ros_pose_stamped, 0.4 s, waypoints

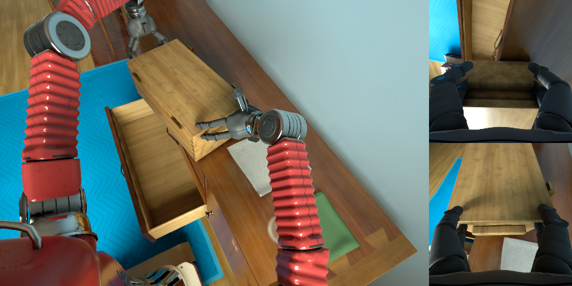R 515 342 949, -17 75 -64, 98 22 0, 126, tips 18 -74 146, 18 74 147, -18 74 146, -18 -74 146. L 418 749 904, 2 -17 -99, 98 22 -1, 95, tips 18 56 146, 18 -56 147, -18 -64 145, -18 65 145. Camera 315 -26 1489, 22 48 -85, 90 -43 0
right_pose: {position: {x: 0.5149, y: 0.3418, z: 0.9489}, orientation: {x: -0.565, y: -0.706, z: -0.266, w: 0.333}}
right_gripper: {position: 0.1261}
right_thumb: {thumb_x: 0.0184, thumb_y: -0.0738, thumb_z: 0.1464}
right_index: {index_x: 0.0184, index_y: 0.0736, index_z: 0.1466}
right_middle: {middle_x: -0.0184, middle_y: 0.0742, middle_z: 0.1463}
right_ring: {ring_x: -0.0184, ring_y: -0.0742, ring_z: 0.1462}
left_pose: {position: {x: 0.4176, y: 0.7488, z: 0.9035}, orientation: {x: 0.622, y: 0.779, z: -0.059, w: 0.062}}
left_gripper: {position: 0.0954}
left_thumb: {thumb_x: 0.0185, thumb_y: 0.0558, thumb_z: 0.1465}
left_index: {index_x: 0.0184, index_y: -0.0556, index_z: 0.1467}
left_middle: {middle_x: -0.0184, middle_y: -0.0638, middle_z: 0.1454}
left_ring: {ring_x: -0.0184, ring_y: 0.0654, ring_z: 0.1448}

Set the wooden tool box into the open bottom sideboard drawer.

right_pose: {position: {x: 0.5065, y: 0.3529, z: 0.9568}, orientation: {x: -0.561, y: -0.702, z: -0.277, w: 0.341}}
right_thumb: {thumb_x: 0.0184, thumb_y: -0.0736, thumb_z: 0.1463}
right_index: {index_x: 0.0184, index_y: 0.0737, index_z: 0.1465}
right_middle: {middle_x: -0.0184, middle_y: 0.0568, middle_z: 0.1522}
right_ring: {ring_x: -0.0184, ring_y: -0.0503, ring_z: 0.1528}
left_pose: {position: {x: 0.4221, y: 0.7370, z: 0.9133}, orientation: {x: 0.624, y: 0.775, z: -0.061, w: 0.078}}
left_gripper: {position: 0.0946}
left_thumb: {thumb_x: 0.0185, thumb_y: 0.0554, thumb_z: 0.1468}
left_index: {index_x: 0.0184, index_y: -0.0557, index_z: 0.1459}
left_middle: {middle_x: -0.0184, middle_y: -0.0148, middle_z: 0.1429}
left_ring: {ring_x: -0.0184, ring_y: 0.0149, ring_z: 0.1423}
